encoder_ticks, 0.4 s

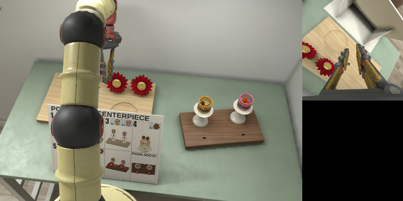R joints -5 41 14 67 2 90 -41, 613 56 225, -54 -1 -84, -60 71 38, 22. Torso joints 255. Base. Camera -149 -169 1135, 59 3 -81, 8 -100 2
1996,2518,2207,2808,2069,3076,1580,22,255,0,0,2048

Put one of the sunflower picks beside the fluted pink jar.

1905,2724,2137,2597,1900,3165,1282,21,255,0,0,2048
